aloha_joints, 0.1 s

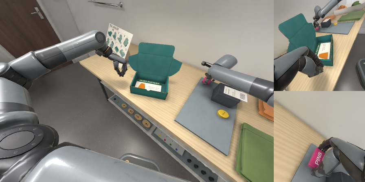R joints 72 61 -84 74 57 -58 75, 743 -372 854, 0 0 -100, 84 -54 0, 65, tips 16 6 124, 27 87 125, 6 88 124, -16 82 121. L joints 57 78 -46 102 116 -69 -20, 554 224 943, -23 -8 -97, -52 85 6, 0, tips 16 -40 123, 24 -51 125, 6 -50 125, -13 -52 121. Torso joints 565. Base. Camera 126 18 1316, 63 16 -76, 24 -97 0
[0.987, 1.358, -0.808, 1.787, 2.019, -1.211, -0.349, 0.00, 0.016, -0.040, 0.123, 0.024, -0.051, 0.125, 0.006, -0.050, 0.125, -0.013, -0.052, 0.121, 1.263, 1.066, -1.457, 1.286, 1.003, -1.007, 1.312, 0.68, 0.016, 0.006, 0.124, 0.027, 0.087, 0.125, 0.006, 0.088, 0.124, -0.016, 0.082, 0.121, 0.565, 0.000, 0.000, 0.000]

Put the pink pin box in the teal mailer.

[0.986, 1.362, -0.807, 1.792, 2.020, -1.209, -0.348, 0.00, 0.017, -0.044, 0.123, 0.024, -0.048, 0.124, 0.006, -0.050, 0.124, -0.013, -0.051, 0.121, 1.293, 1.127, -1.422, 1.341, 1.061, -1.002, 1.179, 0.53, 0.018, 0.023, 0.123, 0.026, 0.076, 0.125, 0.006, 0.082, 0.124, -0.016, 0.082, 0.121, 0.565, 0.000, 0.000, 0.001]
